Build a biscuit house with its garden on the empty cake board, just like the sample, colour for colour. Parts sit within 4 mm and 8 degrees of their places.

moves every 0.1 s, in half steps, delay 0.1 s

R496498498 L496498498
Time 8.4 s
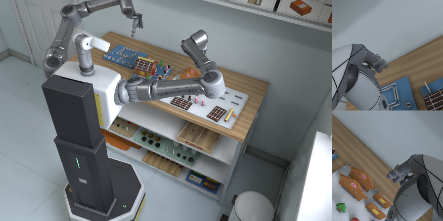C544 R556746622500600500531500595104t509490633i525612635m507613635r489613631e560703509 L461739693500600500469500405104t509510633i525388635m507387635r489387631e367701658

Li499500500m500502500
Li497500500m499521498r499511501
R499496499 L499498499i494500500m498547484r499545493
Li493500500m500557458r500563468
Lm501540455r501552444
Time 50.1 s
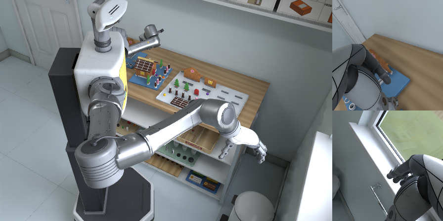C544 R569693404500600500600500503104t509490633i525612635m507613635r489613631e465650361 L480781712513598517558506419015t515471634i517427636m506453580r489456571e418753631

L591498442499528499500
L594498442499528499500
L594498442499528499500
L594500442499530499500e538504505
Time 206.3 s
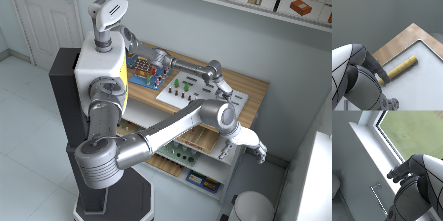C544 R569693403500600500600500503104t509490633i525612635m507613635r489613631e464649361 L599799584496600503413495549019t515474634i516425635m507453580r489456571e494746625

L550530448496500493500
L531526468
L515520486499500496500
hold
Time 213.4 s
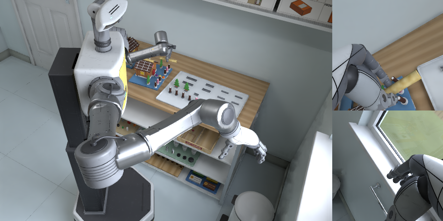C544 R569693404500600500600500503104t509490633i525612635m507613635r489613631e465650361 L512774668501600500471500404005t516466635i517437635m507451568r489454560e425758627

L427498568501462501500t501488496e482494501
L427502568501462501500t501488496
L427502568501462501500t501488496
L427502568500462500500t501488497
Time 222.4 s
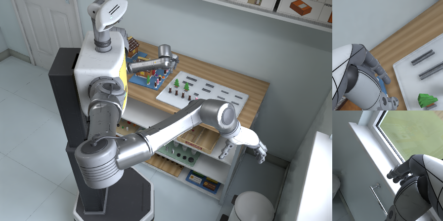C544 R569693404500600500600500503104t509490633i525612635m507613635r489613631e465650361 L524785647502600505457505410015t515471634i516427635m507453580r489457571e427765619

L526530470
L512522486499504499500
L502510496
hold
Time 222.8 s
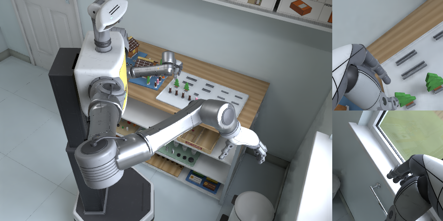C544 R569693403500600500600500503104t509490633i525612635m507613635r489613631e465650361 L529791641502600505453505412015t515471634i516427635m507453580r489457571e432767615

L499500501
hold
L499502501
L499516501
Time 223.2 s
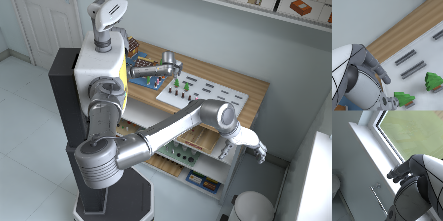C544 R569693403500600500600500503104t509490633i525612635m507613635r489613631e465650361 L529791641502600505453505412015t515471634i516427635m507453580r489457571e431767615

L498530504500498497500
L498534504e492502494
L497532503
L497526500500500500500
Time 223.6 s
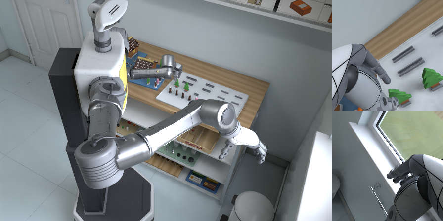C544 R569693403500600500600500503104t509490633i525612635m507613635r489613631e465650361 L530798642503600505454506411015t515471634i516427635m507453580r489457571e430768614

L499516499
L499508501
L499502501
hold
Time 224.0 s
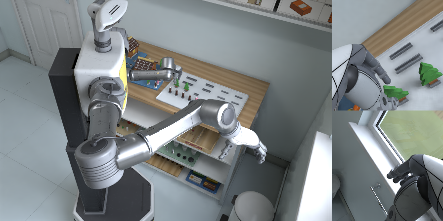C544 R569693403500600500600500503104t509490633i525612635m507613635r489613631e465650361 L530801642503600505454505411015t515471634i516427635m507453580r489457571e429768613

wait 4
L497500503
hold
hold
hold
Lt501497500i500502500
Lt501495500i500504500
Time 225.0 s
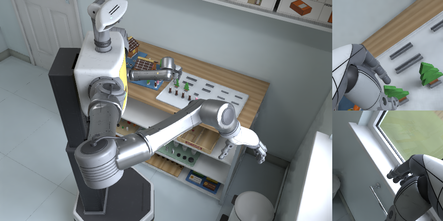C544 R569693403500600500600500503104t509490633i525612635m507613635r489613631e465650361 L529801642503600505454505411015t515471634i516427635m507453580r489457571e429768613

hold
Lt501496500i500504500
Lt501496500i500504500
Li500504500
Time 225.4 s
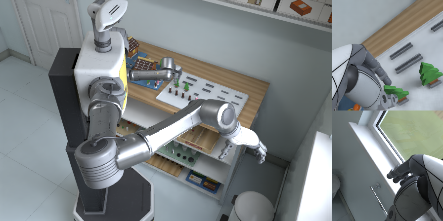C544 R569693403500600500600500503104t509490633i525612635m507613635r489613631e465650361 L529801642503600505454505411007t516466634i517431635m507453580r489457571e429768613

Lt500496500i500504500
Lt500496500i500504500
Li501504500
Lt501496500i501504500
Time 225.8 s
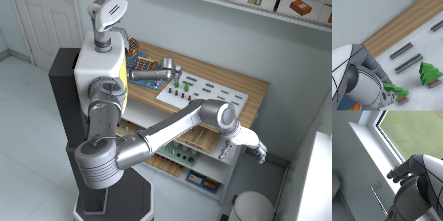C544 R569693403500600500600500503104t509490633i525612635m507613635r489613631e465650361 L529801642503600505454505411000t517461634i517437635m507453580r489457571e429768613

Lt501496500i501504500
Lt500500501i500503500
L499494501t500497499i500504499m500500499
L499484501t501492497i501508497m500500497r500499498
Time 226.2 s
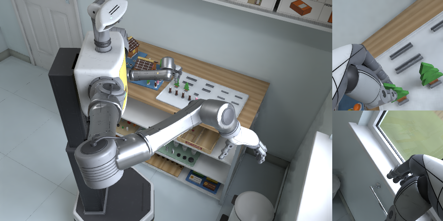C544 R569693403500600500600500503104t509490633i525612635m507613635r489613631e465650361 L529801642503600505454505411000t517460635i517439636m507453580r489457571e429768613

L499474501t501488495i502510496m500500496r500500497
L499470501t501489496r500500497
L497474500t501488496i502511496m500500497r500500497
Lt501489496m500500497r500500497
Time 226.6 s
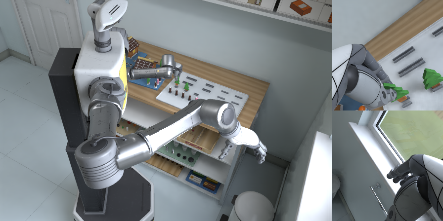C544 R569693403500600500600500503104t509490633i525612635m507613635r489613631e465650361 L530796642503600505454505411000t517458634i518440635m507453576r489457568e430768614

L499496501t501489496m500500497r500500497
Lt501489496m500500497r500499497
Lt501489496m500500497r500499497
L488490508t501489496m500500497r500499497
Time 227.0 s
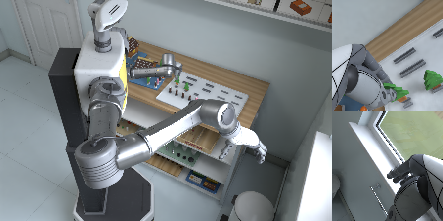C544 R569693403500600500600500503104t509490633i525612635m507613635r489613631e465650361 L530795642503600505454505411000t517458634i518440635m507453572r489456564e430768614

L471472522t501489497m500500497
L452454537e462478527
L439442546t501489496m500499498r500499499e452470534
L432434550t501489496e445466532
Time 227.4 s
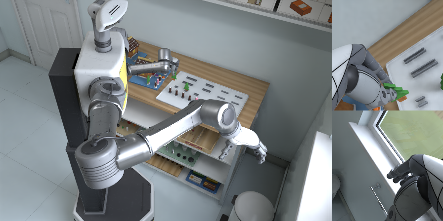C544 R569693403500600500600500503104t509490633i525612635m507613635r489613631e465650361 L522788647503600505454506411000t517458634i518440635m507453569r489455561e426765617

L430432552501498499500e445464529
L430432552
L430434552
L429438553
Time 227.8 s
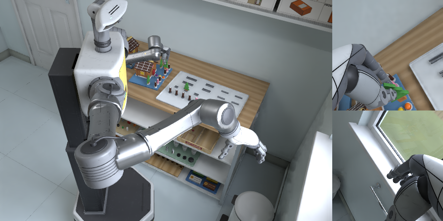C544 R569693404500600500600500503104t509490633i525612635m507613635r489613631e465650361 L507773658504600505455506411000t517458634i518440635m507452568r489454561e413757623

L425446557
L420462561503500500500
L414480564
L413494565e426462479
